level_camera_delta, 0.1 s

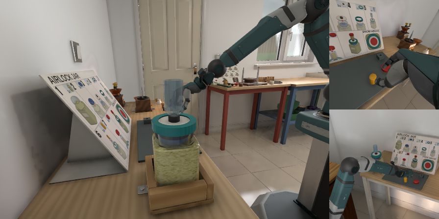R 46 189 636, -37 85 -38, -72 0 69, 24, tips 15 20 125, 15 74 125, 6 44 75. Camera 267, -1 28 96, 100 4 0

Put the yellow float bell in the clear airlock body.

R498505498500499499501t500500499i500500500m500500500
